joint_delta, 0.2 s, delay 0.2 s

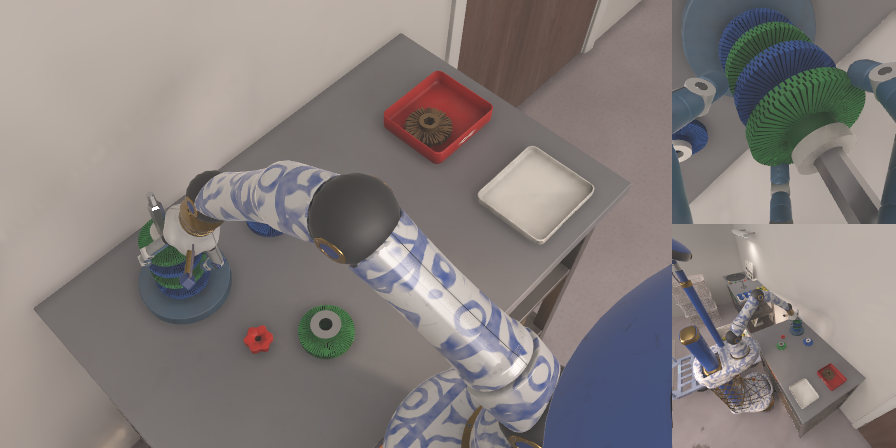R joints -16 43 -9 90 23 21 -24, 680 116 153, 44 12 -89, 86 24 46, 100, tips 0 -54 147, 55 26 147, -54 26 147. Torso joints 592. Base. Camera -2 368 1232, 41 -36 -84, -70 -71 -3

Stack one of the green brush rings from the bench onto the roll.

R502503502499501497499497t500493500i497502501m503502501 B500500500
